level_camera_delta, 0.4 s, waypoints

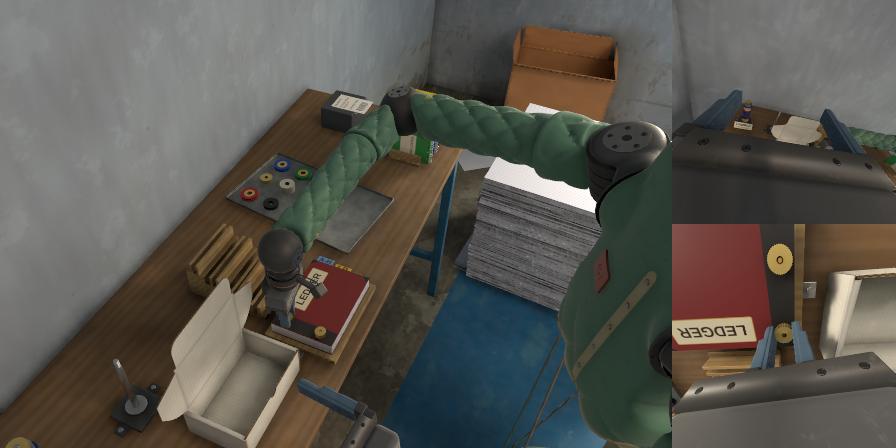R -115 1047 803, 0 100 0, -26 0 -97, 23. L -68 609 308, -85 7 53, 52 -12 85, 110. Base. Camera 1116, -1 69 72, 100 1 0

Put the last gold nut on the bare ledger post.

R500502502500406500477 L500500500 B500500500
